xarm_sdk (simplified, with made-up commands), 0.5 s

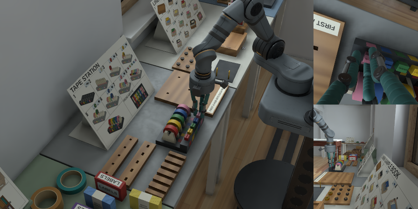R 380 224 65, 0 0 -100, -89 46 0, 19. Base. Camera -15 1418 1232, 33 -67 -67, -90 -44 -1
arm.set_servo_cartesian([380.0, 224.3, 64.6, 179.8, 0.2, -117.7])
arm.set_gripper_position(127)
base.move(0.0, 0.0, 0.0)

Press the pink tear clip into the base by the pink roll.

arm.set_servo_cartesian([379.9, 224.2, 51.3, 179.9, -0.2, -118.1])
arm.set_gripper_position(76)
base.move(0.0, -0.1, 0.0)
